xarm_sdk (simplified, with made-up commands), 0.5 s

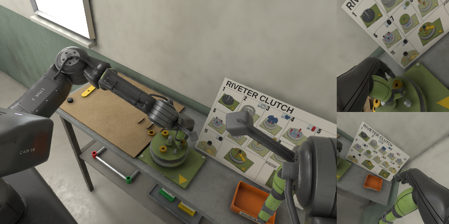R 357 -340 382, 0 0 -100, 100 0 0, 96, tips 15 -12 123, 21 106 124, 4 106 125, -13 107 122, -28 104 102. L 517 -31 98, 0 0 -100, -100 0 0, 19, tips 27 -21 125, 15 -68 125, 6 -44 74, -10 -40 66, -22 -39 60. Base. Camera 80 -305 736, 56 45 -70, 67 -74 7
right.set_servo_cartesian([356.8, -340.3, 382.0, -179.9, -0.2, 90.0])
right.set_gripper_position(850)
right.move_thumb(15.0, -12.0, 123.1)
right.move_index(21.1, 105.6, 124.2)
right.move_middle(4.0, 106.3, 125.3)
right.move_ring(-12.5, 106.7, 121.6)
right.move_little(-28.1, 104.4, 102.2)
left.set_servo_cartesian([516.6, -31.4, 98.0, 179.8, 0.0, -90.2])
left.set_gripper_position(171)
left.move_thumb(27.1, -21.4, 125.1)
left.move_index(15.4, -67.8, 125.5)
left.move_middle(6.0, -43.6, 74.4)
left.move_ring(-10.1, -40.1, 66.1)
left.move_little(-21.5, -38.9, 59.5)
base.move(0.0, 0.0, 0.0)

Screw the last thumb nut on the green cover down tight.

right.set_servo_cartesian([357.8, -340.4, 381.7, -179.9, -0.1, 90.0])
left.set_servo_cartesian([507.1, -41.0, 98.1, 179.8, 0.6, -77.7])
left.set_gripper_position(133)
left.move_thumb(13.9, -25.7, 124.6)
left.move_index(15.3, -67.7, 125.4)
left.move_middle(5.8, -43.8, 73.8)
left.move_little(-21.3, -38.9, 59.7)
base.move(0.0, 0.7, 0.1)
